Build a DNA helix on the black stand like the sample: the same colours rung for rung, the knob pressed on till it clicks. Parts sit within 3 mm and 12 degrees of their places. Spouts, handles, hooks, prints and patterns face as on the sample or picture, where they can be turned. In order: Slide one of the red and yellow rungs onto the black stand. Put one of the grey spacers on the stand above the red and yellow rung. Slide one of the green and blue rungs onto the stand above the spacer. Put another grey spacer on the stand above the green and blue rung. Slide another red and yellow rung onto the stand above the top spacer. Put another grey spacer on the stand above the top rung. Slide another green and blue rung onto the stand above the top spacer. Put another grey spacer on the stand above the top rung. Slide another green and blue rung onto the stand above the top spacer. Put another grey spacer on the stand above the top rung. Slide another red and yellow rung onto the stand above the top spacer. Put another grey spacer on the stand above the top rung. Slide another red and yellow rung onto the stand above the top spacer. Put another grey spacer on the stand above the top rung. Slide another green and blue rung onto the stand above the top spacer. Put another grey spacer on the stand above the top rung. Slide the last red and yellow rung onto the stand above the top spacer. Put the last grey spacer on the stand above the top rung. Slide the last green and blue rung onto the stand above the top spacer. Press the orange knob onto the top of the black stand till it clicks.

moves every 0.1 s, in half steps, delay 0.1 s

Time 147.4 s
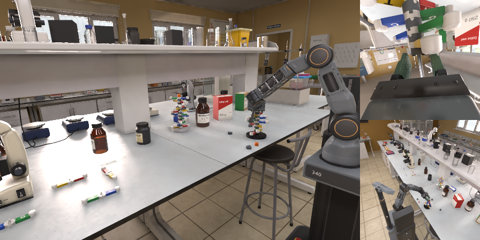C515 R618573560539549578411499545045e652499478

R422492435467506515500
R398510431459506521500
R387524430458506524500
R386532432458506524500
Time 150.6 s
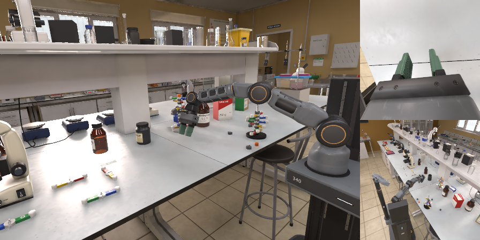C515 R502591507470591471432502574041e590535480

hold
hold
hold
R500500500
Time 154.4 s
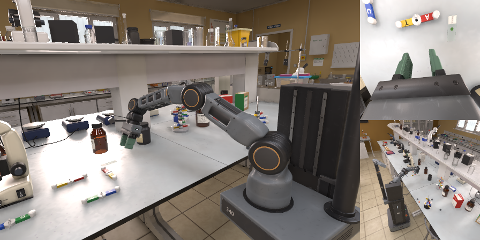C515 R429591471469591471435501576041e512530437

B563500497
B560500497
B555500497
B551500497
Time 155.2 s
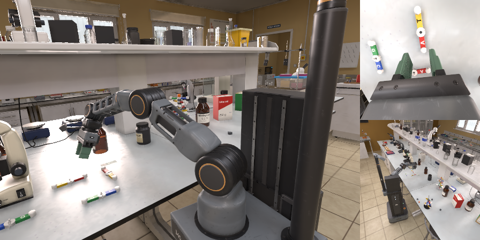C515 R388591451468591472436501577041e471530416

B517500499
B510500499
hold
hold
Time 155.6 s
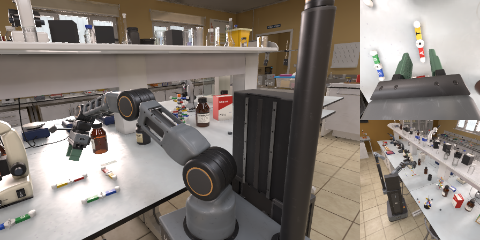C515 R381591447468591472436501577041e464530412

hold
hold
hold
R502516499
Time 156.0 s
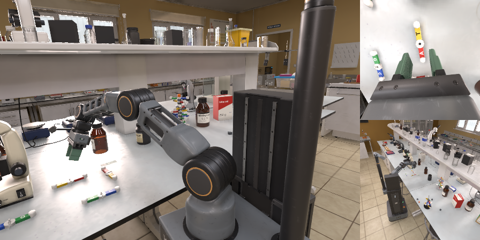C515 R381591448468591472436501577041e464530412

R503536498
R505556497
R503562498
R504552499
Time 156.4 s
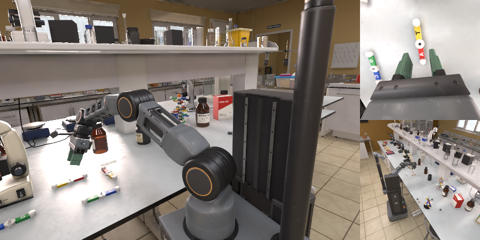C515 R381598447468591472436501577041e463531413

R502536499
R500514500
hold
hold
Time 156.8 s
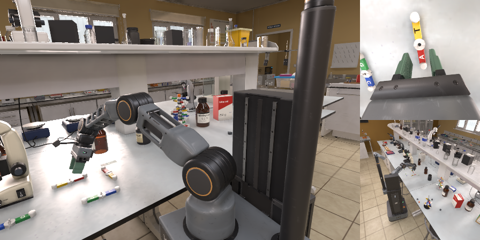C515 R382606447468590472436501577041e462534414

R500514500
R500530500
R502536499
R500528500
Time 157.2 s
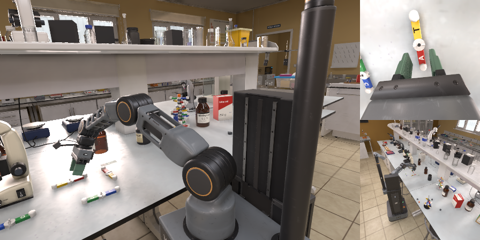C515 R382610447468591472436501577041e461535414

R500522500
R500516500500500500460
hold
R500502500
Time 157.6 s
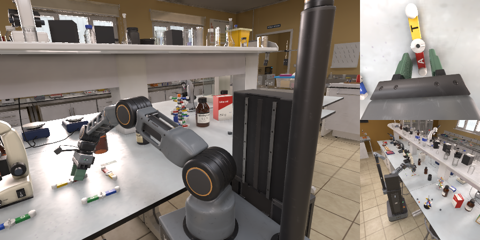C515 R382615447468591472436501577041e461537415

R500500500
hold
hold
hold
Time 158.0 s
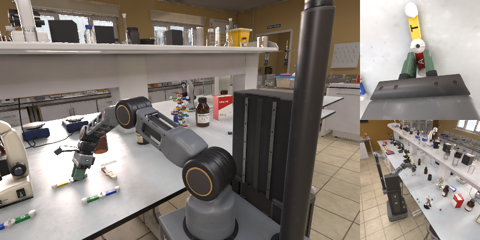C515 R382615447468591472436501577018e460537415

hold
R500496500
R502480499500504500500
R507460500500510500500
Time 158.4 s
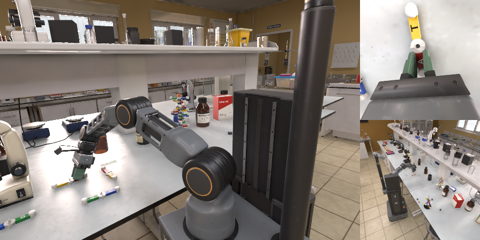C515 R382614447468591472436501577017e461537415

R526442502500528500500
R548432507500546500500
R568432508500554500500
R582436508499556498500
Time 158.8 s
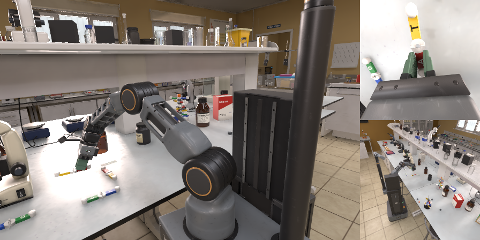C515 R389602448462590481458501591017e467525411

R591440507499554498500
R597440508501556497500
R599440509501558497500
R599440509500558500500
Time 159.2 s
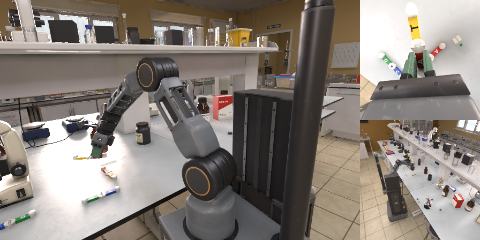C515 R409589450458591498498501600017e483507402

R598442510500558500500
R600442510499560498500
R600442510499562498500
R600442510501562497500
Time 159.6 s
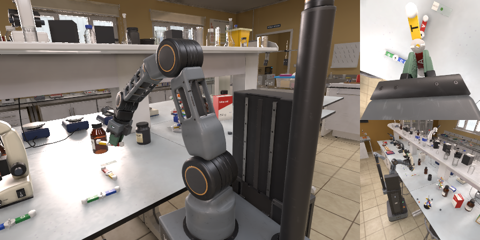C515 R430576452461591516541501591017e500497390

R602442509501562497500
R601442507499562498500
R602440509499562498500
R605438510499562498500
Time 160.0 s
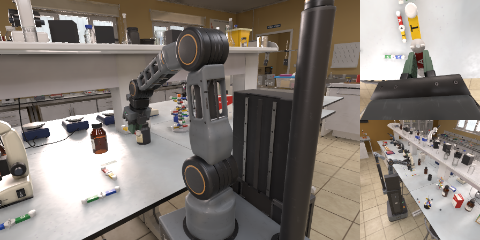C515 R451564453473591531577501564017e513493376

R608438510501562497500
R608440507501560497500
R608438507501562497500
R604440508499562498500
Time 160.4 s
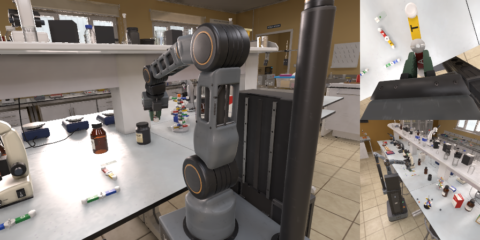C515 R474551455489591540597501524017e521493364

R588448506499558498500
R573458505501552497500
R544474502501538497500
R523486502500526500500
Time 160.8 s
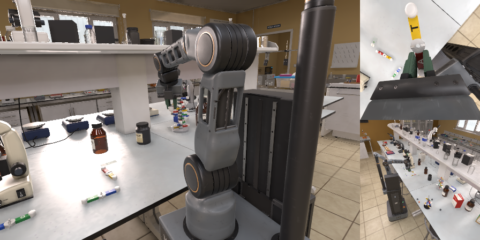C515 R492541456506591541599500484017e523494358

R507496503500514500500
R501498502
hold
hold
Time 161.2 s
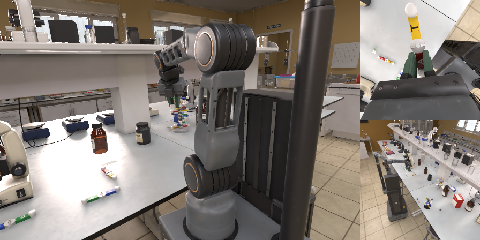C515 R493540456510591541597500475017e523494359

hold
B496500500
B490500501
B482500501
B475500501
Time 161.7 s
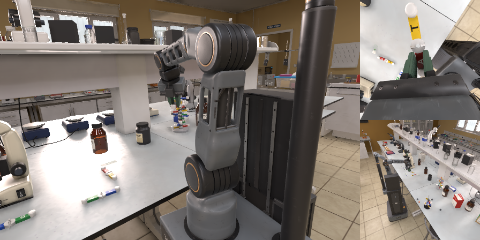C515 R494540457510591541597500475017e524494360

B467500501
B461500502
B455500502
B449500503
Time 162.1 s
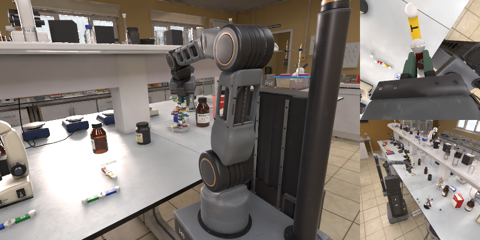C515 R506540463510591541597500476017e536494366

B443500503
B439500503
B435500503
B433500503
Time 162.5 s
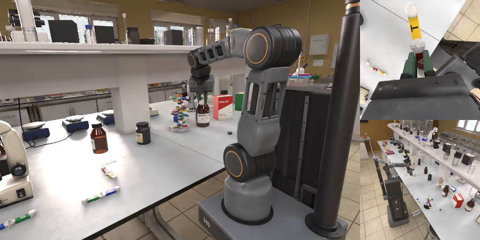C515 R527540474510591541597500476017e557494377

R500500500 B429500504
B427500504
B426500504
B427500503
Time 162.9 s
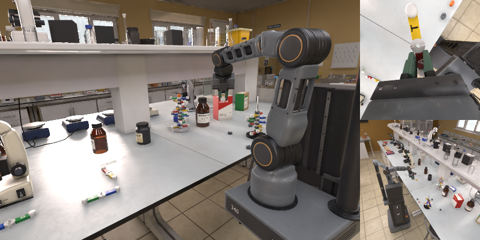C515 R552540488509591541597500477017e584494391

B429500503
B429499504
B432499504
B435500502
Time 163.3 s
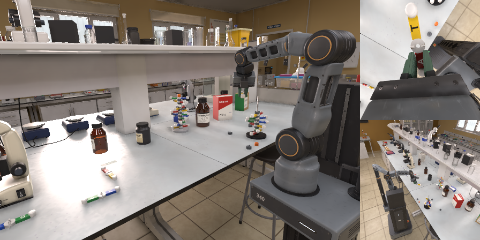C515 R579540502509591541598500479017e611494406

B438500500
B443500501
B448500502
B453500502
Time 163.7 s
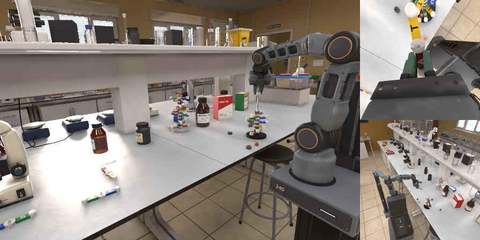C515 R602540515508591541598500479017e635494419

B459500502
B466500502
B473500502
B480500501
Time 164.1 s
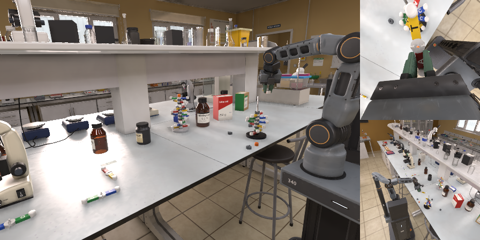C515 R617540524508591541598500480017e650494428

B487500501
hold
hold
hold
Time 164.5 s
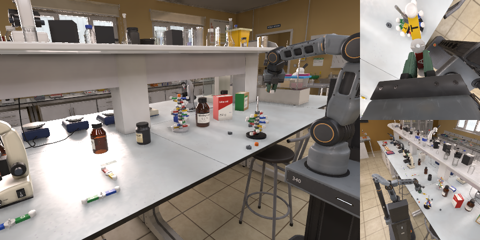C515 R622540527508591541598500480017e656494431

hold
hold
hold
R495504519
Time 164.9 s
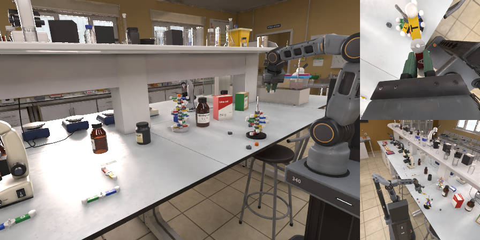C515 R622540527508591541598500480017e655494431

R491506543
R483512573
R481516593502502499500
R480522596
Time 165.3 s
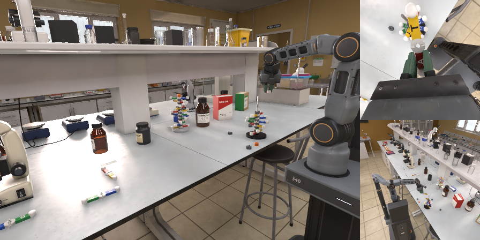C515 R620542535508591541598500480017e651493438

R482524583
R490526550
R496526521
R499516503
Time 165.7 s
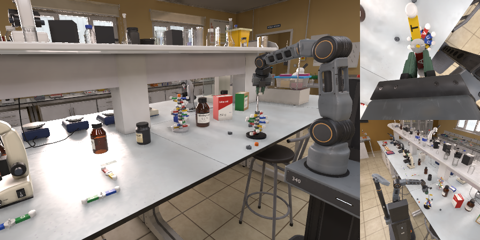C515 R616547552509591541598500479017e645494454

hold
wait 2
R500500500
R500502500
R500506500
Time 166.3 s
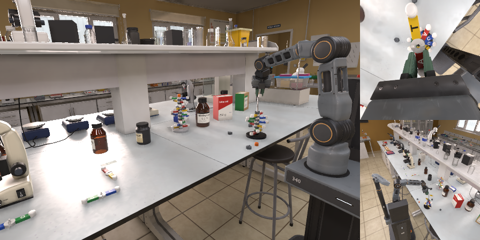C515 R616549552509591541598500479017e645494454

R499510498
R500512500
R500510500
R500510500
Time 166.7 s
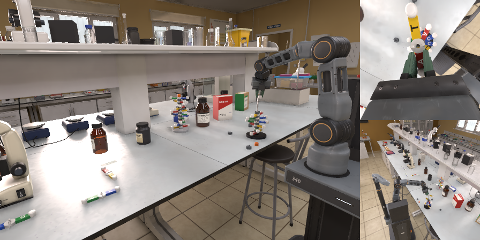C515 R616551552509590542598500479017e644494455

R499510498
R500508500
R500504500
hold
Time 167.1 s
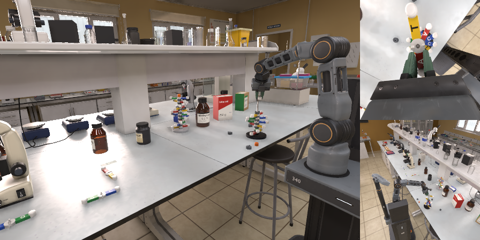C515 R616553552509590542598500479017e644494455

hold
R499524498
R499550498
R500574500
R500582500
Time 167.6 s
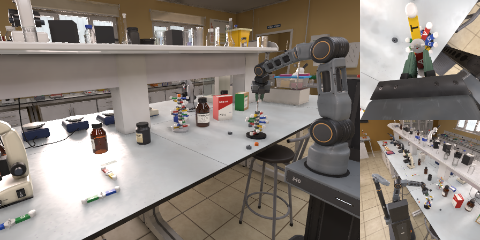C515 R616558552509590542598500479017e644494456

R500568500
R499546498
R499524498
R500512500500500500518
